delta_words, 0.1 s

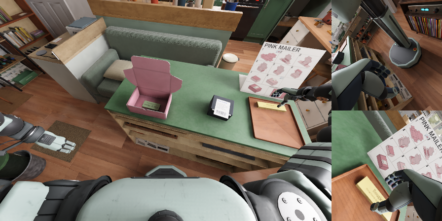R 633 501 390, -1 100 0, 13 0 99, 63, tips 13 2 104, 18 77 105, 3 77 105, -11 78 102. L -468 523 127, -17 98 5, -95 -18 25, 36, tips 13 -15 104, 17 -64 105, 3 -64 105, -11 -64 102. Base. Head 0 57. Camera 1440, 0 84 54, 100 0 0

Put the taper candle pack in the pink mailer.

R right 8 down 8 away 8 cw 1 close 1t500500500i500499500m500500500r500500500 L right 0 close 1t500500500i500500500m500499500r499500500
